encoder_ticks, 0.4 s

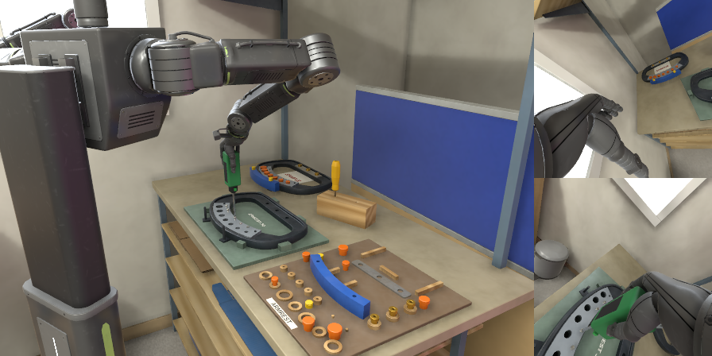R joints 93 38 -125 120 41 -30 49, 424 -45 221, 3 0 -100, 50 87 2, 36, tips 11 11 105, 16 60 105, 3 60 105, -11 60 102, -23 53 92. L joints -66 79 94 128 87 -81 27, 383 402 488, 0 0 -100, -100 0 0, 81, tips 13 10 103, 18 -89 104, 3 -90 105, -11 -90 102, -24 -88 86. Torso joints 889. Base. Camera -530 -805 609, 79 52 -33, 54 -84 -2
3110,2485,626,3409,2514,1708,2606,36,11,11,105,16,60,105,3,60,105,-11,60,102,-23,53,92,1292,2942,3123,3502,3034,1125,2353,81,13,10,103,18,-89,104,3,-90,105,-11,-90,102,-24,-88,86,889,0,0,2048

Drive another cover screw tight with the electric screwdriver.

3094,2481,628,3396,2503,1712,2606,21,13,52,90,17,37,98,4,47,101,-10,54,100,-23,53,92,1291,2945,3122,3500,3033,1126,2354,81,13,10,103,18,-89,104,3,-90,105,-11,-90,102,-24,-88,86,889,0,0,2048
